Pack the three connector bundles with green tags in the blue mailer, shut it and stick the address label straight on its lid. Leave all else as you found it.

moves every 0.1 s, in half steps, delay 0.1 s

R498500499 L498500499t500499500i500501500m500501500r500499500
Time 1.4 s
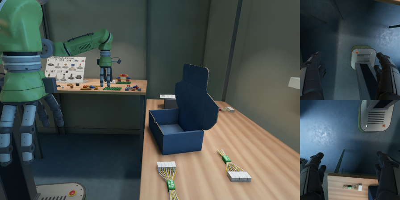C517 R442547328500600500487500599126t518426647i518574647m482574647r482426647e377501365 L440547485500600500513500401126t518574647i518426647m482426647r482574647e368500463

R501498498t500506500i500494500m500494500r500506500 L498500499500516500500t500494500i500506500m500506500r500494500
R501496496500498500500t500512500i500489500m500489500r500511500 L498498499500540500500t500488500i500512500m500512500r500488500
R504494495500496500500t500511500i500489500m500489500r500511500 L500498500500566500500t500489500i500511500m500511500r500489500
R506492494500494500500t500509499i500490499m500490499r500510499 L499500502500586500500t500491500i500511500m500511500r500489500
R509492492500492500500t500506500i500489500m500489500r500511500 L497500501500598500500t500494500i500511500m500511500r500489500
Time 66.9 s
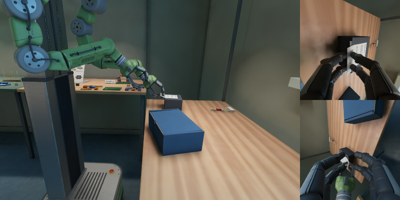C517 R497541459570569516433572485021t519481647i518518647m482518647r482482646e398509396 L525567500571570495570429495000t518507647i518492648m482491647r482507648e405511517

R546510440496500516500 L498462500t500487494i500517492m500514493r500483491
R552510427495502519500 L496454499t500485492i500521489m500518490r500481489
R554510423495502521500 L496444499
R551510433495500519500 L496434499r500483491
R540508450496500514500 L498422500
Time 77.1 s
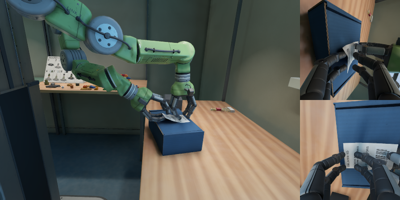C517 R540565409508600502403508478021t519481647i518518647m482518647r482482646e470490369 L519560401579558521557419514015t518514646i518483647m482485646r482514647e414513440

L492498499i500502499
Li500502499
hold
L496498499i500501500
Li500500501
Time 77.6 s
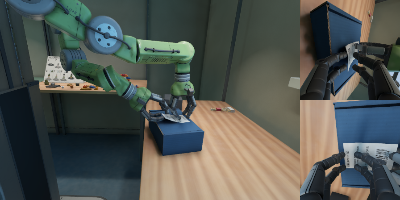C517 R540565409508600502403508477021t519481647i518518647m482518647r482482646e470490369 L518560400578558521557419514012t518514646i518486645m482485646r482514647e414512440

hold
Li500500501
hold
Ri500501500 L496500499
L482500497
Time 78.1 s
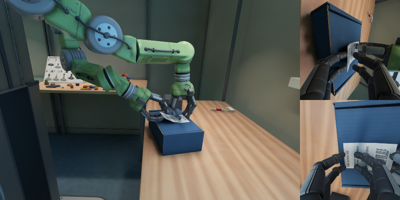C517 R540565409508600502403508478020t519481647i518518647m482518647r482482646e470490369 L518560400578559521557419514013t518514646i518485647m482485646r482514647e414512440

L465498500
Ri500501501 L452496522
R494502497 L445492549
R485490495497500506500 L442492567
R471476491496500510500m500501500 L445490572
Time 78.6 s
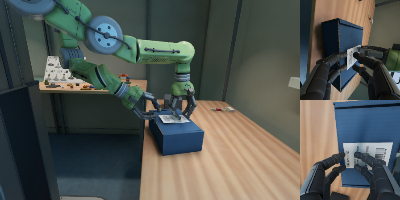C517 R540565409508600502403508477020t519481647i518518646m482518647r482482646e470491369 L509559405578559521557419514012t518514646i518486647m482485646r482514647e408511448

R446474485499500508500 L455490563
R426488481i500500499 L466492545
R434512482i500499499 L478496521
R458526487m500499500 L491498505
R481528493
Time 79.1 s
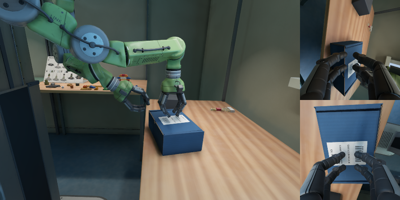C517 R527562406503600501403503478021t519481647i518518647m482519647r482482646e460497364 L498558419578559521557419514012t518514646i518486647m482485646r482514647e396506459

R496520497
R500510500
R498506498t499500500
R499490494
R500480488
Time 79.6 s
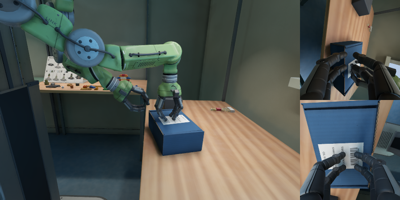C517 R525566405503600501403503477020t519482646i518518646m482518646r482482646e458499363 L498558419578559521557419514012t518514646i518486647m482485646r482514647e396506459

R504490476
R504508468
R500518476
R500514490
hold
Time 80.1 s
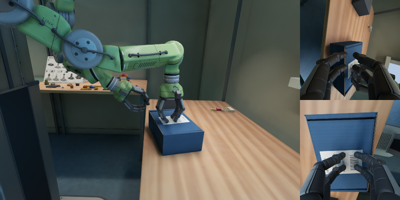C517 R526566400502600501403503478020t518482646i518518646m482518647r482482646e458500361 L499558419578559521557419514012t518514646i518486647m482485646r482514647e396506459

R498508498
hold
Rt501499501i500500501
R498502498t501495501i500505501m500505501r500496501 L500498500t500504500i500496500m500496500r500504500
R498484498t501488501i500512501m500512501r500489501 L495490505501500494500t500509500i500491500m500491500r500509500
